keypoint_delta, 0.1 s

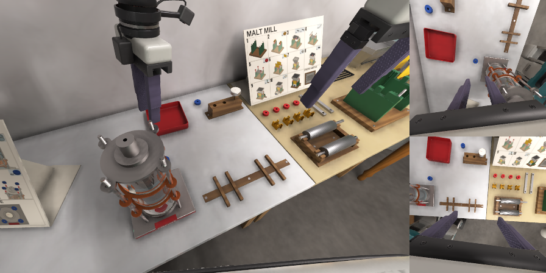R 255 205 276, -5 99 13, 94 0 33, 120. L -133 280 304, -14 98 -12, 63 -1 -78, 45. Base. Head -4 51. Camera 522, 0 78 63, 100 0 0

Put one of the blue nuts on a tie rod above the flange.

R500500500 L500564502500500504500500504 B500500500
